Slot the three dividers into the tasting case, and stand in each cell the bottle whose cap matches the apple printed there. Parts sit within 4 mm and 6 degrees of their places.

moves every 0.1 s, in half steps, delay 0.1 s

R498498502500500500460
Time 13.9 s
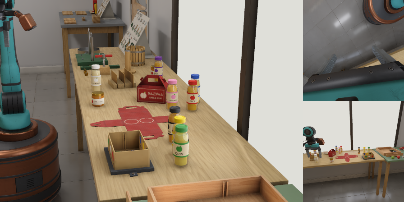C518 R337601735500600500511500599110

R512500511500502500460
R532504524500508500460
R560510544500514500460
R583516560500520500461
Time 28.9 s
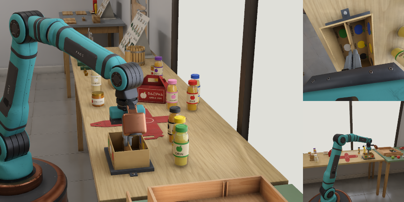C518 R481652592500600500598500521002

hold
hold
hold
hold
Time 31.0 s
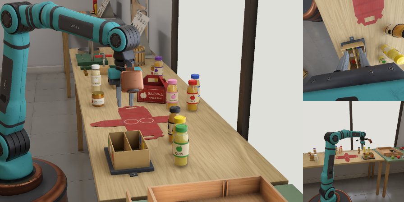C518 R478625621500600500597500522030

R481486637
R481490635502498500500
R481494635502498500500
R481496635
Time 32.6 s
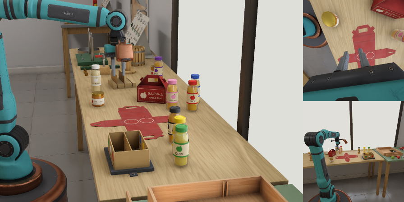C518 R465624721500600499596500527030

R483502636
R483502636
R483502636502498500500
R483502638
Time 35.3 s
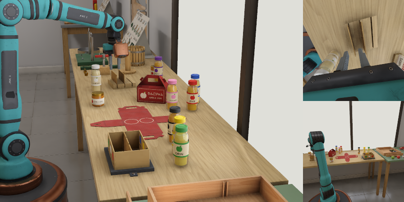C518 R454641810500600500595500532030

R495542505
R497554505
R498546502
R498528500
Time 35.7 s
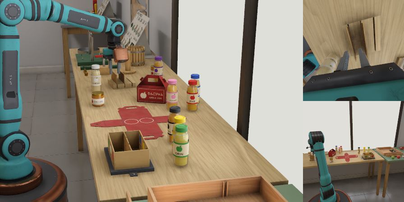C518 R454649811500600500595500532030

hold
hold
R498496498500500500470
hold
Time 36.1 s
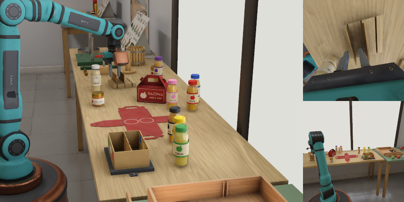C518 R454651811500600500595500532030

hold
R498498500
hold
hold
R498474500
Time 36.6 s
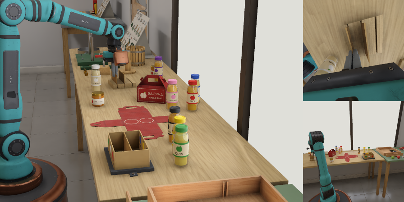C518 R454651811500600499595500532002

R498444498
R497406497
R497382495
R500374482500506500500
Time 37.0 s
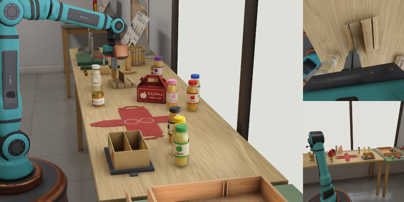C518 R454638811500600500595500532002

R503378462500512500500
R506396430500520500500
R508414403500524500500
R510438383500528500500
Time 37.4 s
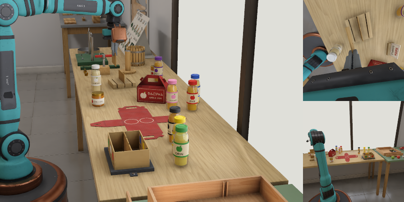C518 R455620803500600500597500524002

R511454373500528500500
R512470367500528500500
R512476365498526500500
R512484365498526500500
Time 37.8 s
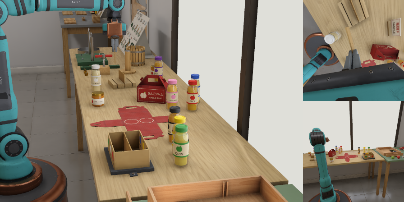C518 R457612778500600501600500505002

R511486365498528500500
R511492363498528500500
R513496363498528500500
R513498363498528500500
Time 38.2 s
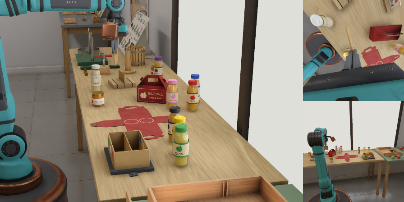C518 R460610754500600501599500488002

R513500363498528500500
R513502363498528500500
R513504363498526500500
R513504363498526500500
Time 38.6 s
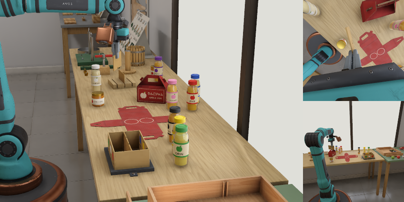C518 R462610733500600501596500473002

R513504363498528500500
R513504363496528499500
R513504363496528499500
R513504363498528500500
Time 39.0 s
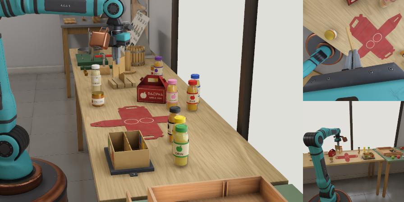C518 R465611706500600501589500455002

R513502363498528500500
R513504363498528502500
R513504363498526502500
R515504364498526500500
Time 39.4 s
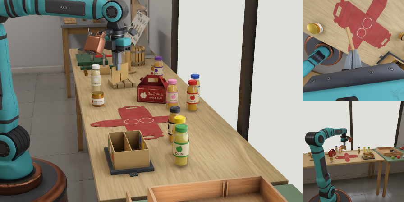C518 R467612681500600500580500441002

R513504363498528500500
R513504363498528500500
R513504363498528502500
R514504366498528500500
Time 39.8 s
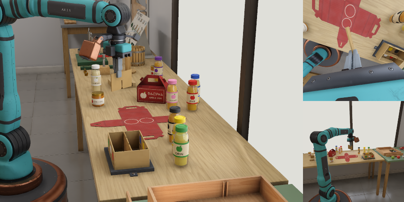C518 R469612660500600501571500429002

R514504366498528500500
R514504366498528500500
R512502365498526500500
R514504366498528500500
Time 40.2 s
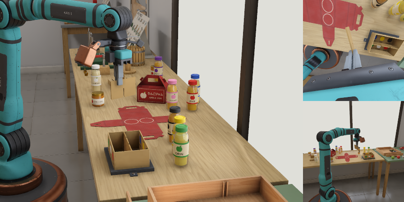C518 R472613633500600500556500417002

R512506365500528500500
R514510368500528500500
R512516369500526500500
R513524372498526500500
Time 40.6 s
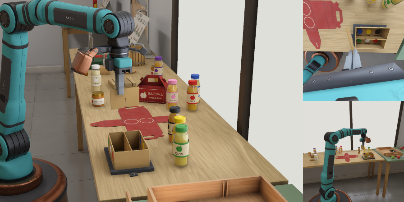C518 R475615609500600501541501409002

R510532375498526502500
R511546390498526502500
R508558410498524500500
R505558442498518500500
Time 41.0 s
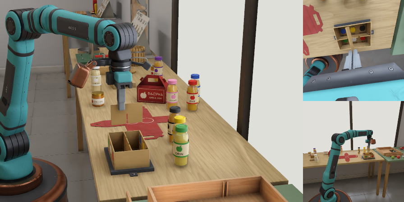C518 R477621590500600500527500404002

R500546471
R498526491
hold
hold
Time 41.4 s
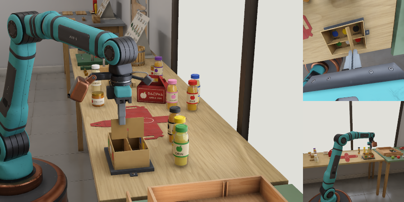C518 R477630584500600500521500402002

hold
hold
hold
R499496504
R499496506
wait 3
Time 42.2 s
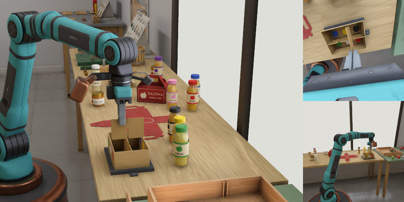C518 R477630584500600500522500402002

R501512504
R505528507
R505538505
R503536505
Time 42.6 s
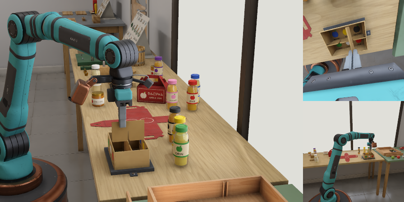C518 R478633584500600500522500402002

R500540502
R498546502
R498546502500502500500
R498540502
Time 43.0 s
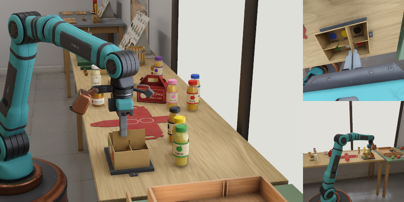C518 R478641585500600500522500402002

R497540503
R497544503
R500536502
R500524502
